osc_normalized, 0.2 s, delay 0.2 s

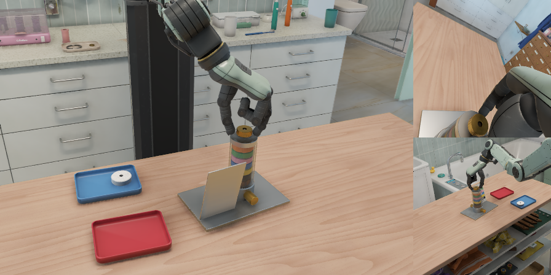R 756 17 1028, 0 0 -100, 34 94 0, 22, tips 19 27 149, 20 83 149, 8 54 76, -14 51 68. Camera 1489 -292 1438, -84 26 -48, 28 96 3

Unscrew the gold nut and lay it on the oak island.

[0.002, 0.000, -0.001, 0.002, 0.003, -0.455, 0.61, 0.000, 0.000, 0.000, 0.000, 0.000, 0.000, 0.000, 0.005, 0.015, 0.000, -0.004, 0.022]
